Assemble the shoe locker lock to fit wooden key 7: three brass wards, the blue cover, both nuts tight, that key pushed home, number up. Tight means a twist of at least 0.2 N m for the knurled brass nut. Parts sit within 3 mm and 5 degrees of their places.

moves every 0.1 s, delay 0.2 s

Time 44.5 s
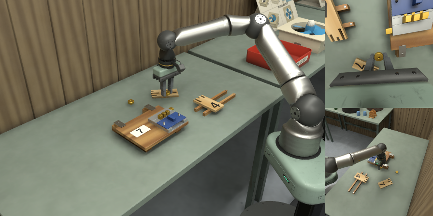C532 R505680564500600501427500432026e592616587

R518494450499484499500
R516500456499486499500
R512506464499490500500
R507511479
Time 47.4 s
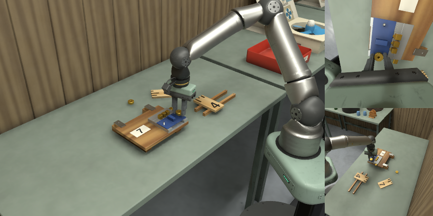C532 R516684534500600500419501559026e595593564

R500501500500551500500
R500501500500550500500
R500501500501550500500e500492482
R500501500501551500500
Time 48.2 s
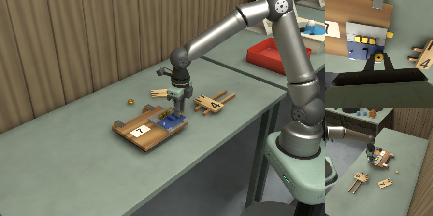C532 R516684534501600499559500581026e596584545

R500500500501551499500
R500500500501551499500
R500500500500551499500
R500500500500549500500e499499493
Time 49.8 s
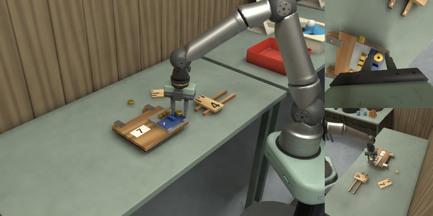C532 R516684534500600500597500474036e595582537

R501500500499449500500e500504515
R500500501500449500500
R500500501500448500500
R500500500500448500500e500506518
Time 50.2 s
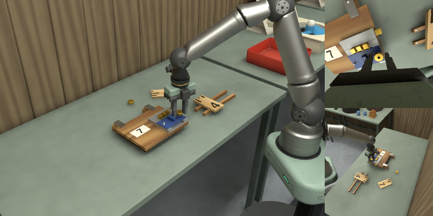C532 R516684533501600499581500559036e595583542

R501500500500449500500
R500500501499449500500
R500500500499449500500e500510521
R500500501500448500500
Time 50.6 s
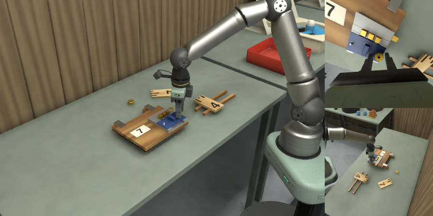C532 R516684534500600500514500599036e596585550

R500500501500448500500e499513523
R500500500500449500500
R500501501500449500500
R500501500500448500500e496517525
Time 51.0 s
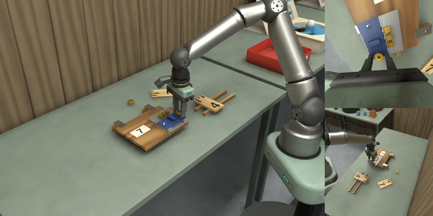C532 R516684534501600500439501579036e595590559

R499500500499449500500
R499500500499449500500
R500500500500449500500e495522522
R500501500500449500500
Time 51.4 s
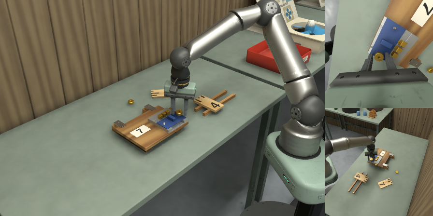C532 R516684534501600500401501512036e594597570

R499501500499448500500
R499500499499448500500
R500500500500449500500e494523517
R500500500500449500500
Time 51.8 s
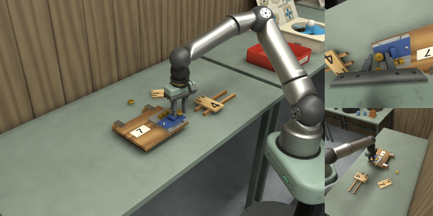C532 R516684534501600500422501437036e592607579

R499501500499449500500
R499500499499450500500
R500500499500459500500e494519510
R500500499500471500500
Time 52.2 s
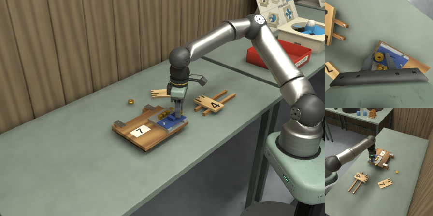C532 R516684534501600500490500401036e589617586

R500501499500485500500
hold
hold
R500500500500500500465
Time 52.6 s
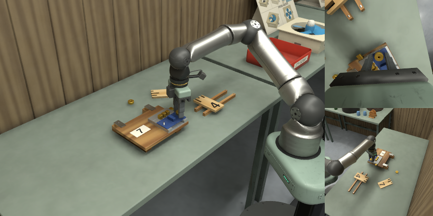C532 R516684534501600500535500406036e587623589

hold
hold
hold
hold
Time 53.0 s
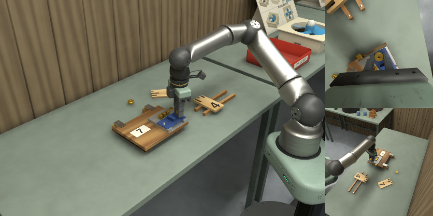C532 R516684534501600500535500407026e587623589

hold
R500500500500522500500
R500500500500545500500
R500500500500552500500e507479489
R500500500500552500500
R501500500501552500500
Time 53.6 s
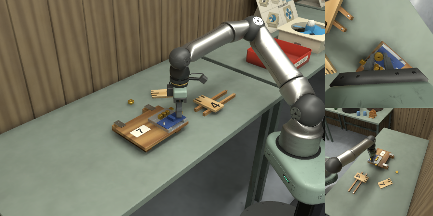C532 R516684534501600500492500400026e588618586

R501500500501552500500e506478485
R501500500500552500500
R501500500500552499500
R501500500501552499500
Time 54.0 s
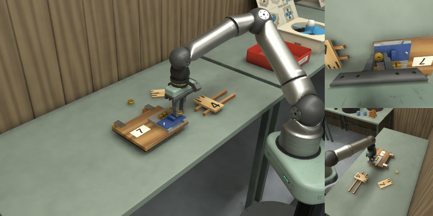C532 R516684534500600500423500436026e591609580

R501500500501552499500e504480479
R501500500501552499500
R500500500500552499500
R500500500500552499500e503484477
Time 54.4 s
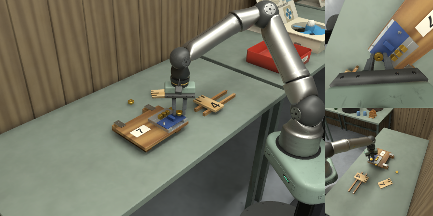C532 R516684534500600500401501511026e594599571

R500500500501552500500
R500500500501552500500e501486478
R500500500501552499500
R500500500501552499500
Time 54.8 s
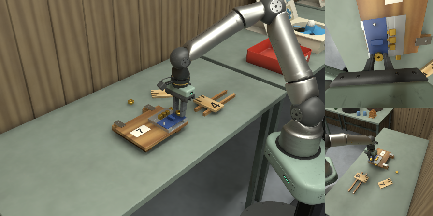C532 R516684534500600500439500579026e595591561

R500500500501552500500e501491479
R500500500501552500500
R500500500501552500500
R500500500501552500500
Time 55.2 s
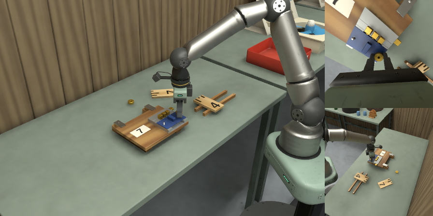C532 R516684534501600499514500599026e595586551

R500500500501552500500e499495486
R500500500501552500500
R500500500500552499500
R500500500500551499500
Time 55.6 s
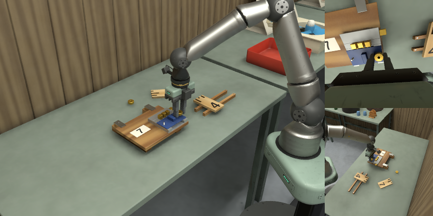C532 R516684534500600500581500558026e595583543

R500500500501550499500e499498490
R500500500501541499500
R500500500500529500510
R500500500500516500500
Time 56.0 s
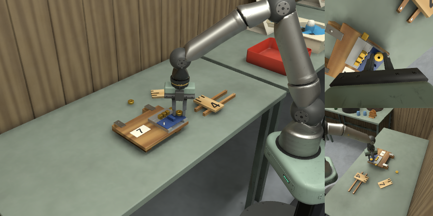C532 R516684534500600499600499494026e595582538

hold
hold
R500500500500496500500
R500500500500478500500
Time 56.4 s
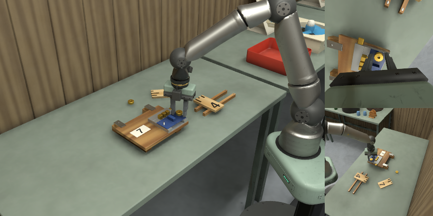C532 R516684534500600499594499466036e595581536

R501500500500458500500
R501500500500450500500e501503513
R501500500500449500500
R500500501500449500500
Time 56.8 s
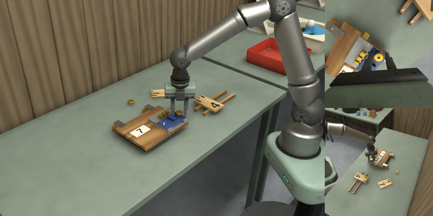C532 R516684534500600500600500499036e595582538

R500500500500449500500e500504514
R500500500499449500500
R501500501499449500500
R500500500500449500500e500507518
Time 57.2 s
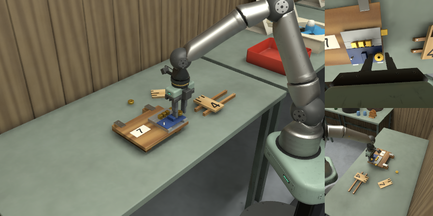C532 R516684534501600500564500577036e595583544

R500501500500449500500
R500500501500449500500
R500500500500449500500e499511522
R500500501499449500500
